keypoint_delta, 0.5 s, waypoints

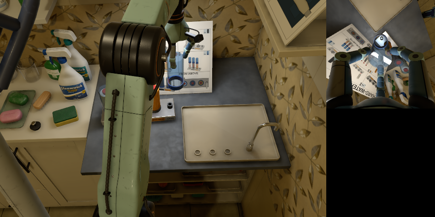R 13 611 727, 1 100 0, -93 1 -37, 53, tips 0 -35 146, 29 17 146, -30 18 146. Base. Camera 910, -3 77 64, 100 4 0

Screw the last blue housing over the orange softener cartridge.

R418502508478501506519500494t500521492i474484487m527484487 B500500500
